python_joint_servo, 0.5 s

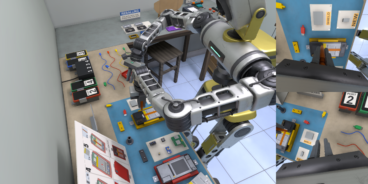R joints 46 71 -62 118 -113 54 8, 434 -244 909, 39 31 -87, 63 -78 0, 14. L joints 78 3 -95 84 -101 83 -12, 403 -60 891, 0 0 -100, -100 7 0, 14. Torso joints 448. Base. Camera 523 553 1615, -12 -69 -71, -98 20 -3
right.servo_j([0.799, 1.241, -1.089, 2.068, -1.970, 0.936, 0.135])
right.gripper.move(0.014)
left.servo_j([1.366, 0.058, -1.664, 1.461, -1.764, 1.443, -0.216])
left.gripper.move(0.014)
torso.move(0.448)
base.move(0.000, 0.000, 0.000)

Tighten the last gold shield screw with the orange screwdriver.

left.servo_j([1.312, 0.061, -1.604, 1.459, -1.823, 1.494, 0.878])
left.gripper.move(0.000)
